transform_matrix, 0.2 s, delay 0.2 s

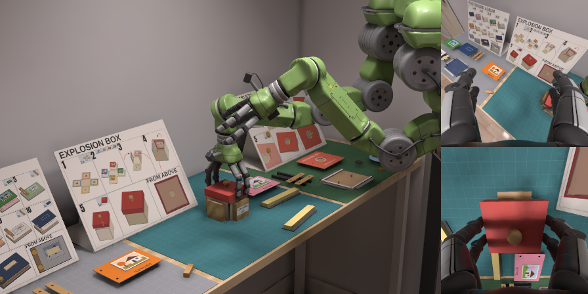R 564 -67 87, 0 0 -100, 77 -64 0, 96, tips 18 -56 147, 18 56 148, -18 56 148, -18 -56 148. L 563 159 351, 81 -9 -58, -11 -99 0, 126, tips 18 74 147, 18 -74 147, -18 -74 147, -18 74 147. Base. Camera 568 1766 833, 1 -95 -32, -100 0 -1
right matrix: 0.635 0.772 0.003 0.564 0.772 -0.635 -0.001 -0.067 0.001 0.003 -1.000 0.087; gripper: 0.096; thumb: 0.018 -0.056 0.147; index: 0.018 0.056 0.148; middle: -0.018 0.056 0.148; ring: -0.018 -0.056 0.148
left matrix: 0.574 -0.108 0.812 0.563 -0.064 -0.994 -0.087 0.159 0.817 -0.002 -0.577 0.351; gripper: 0.126; thumb: 0.018 0.074 0.147; index: 0.018 -0.074 0.147; middle: -0.018 -0.074 0.147; ring: -0.018 0.074 0.147
base: 0.000 0.000 0.000

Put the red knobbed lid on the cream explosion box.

right matrix: 0.635 0.772 0.004 0.565 0.772 -0.635 -0.001 -0.067 0.002 0.004 -1.000 0.101; gripper: 0.103; thumb: 0.018 -0.061 0.147; index: 0.018 0.060 0.147; middle: -0.018 0.060 0.147; ring: -0.018 -0.061 0.147
left index: 0.018 -0.074 0.146; middle: -0.018 -0.073 0.147
